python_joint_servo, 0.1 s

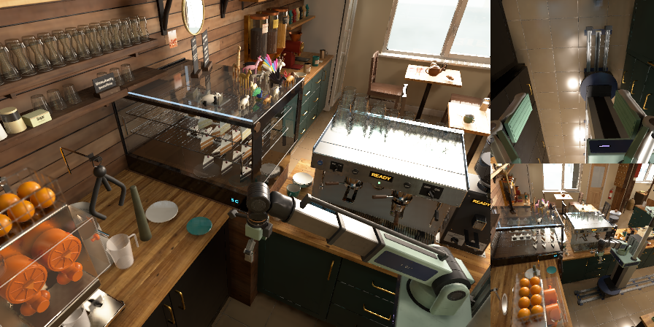R joints -25 116 117 139 0 -115 25, 635 276 380, 1 0 -100, 0 -100 0, 96. Torso joints 704. Base. Camera 341 914 1204, 38 -73 -56, -89 -46 0
arm.servo_j([-0.441, 2.023, 0.117, 0.139, 0.000, -2.013, 0.441])
arm.gripper.move(0.096)
torso.move(0.704)
base.move(0.000, 0.000, 0.000)

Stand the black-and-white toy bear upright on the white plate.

arm.servo_j([-0.441, 2.021, 0.117, 0.139, 0.000, -2.011, 0.441])
torso.move(0.713)
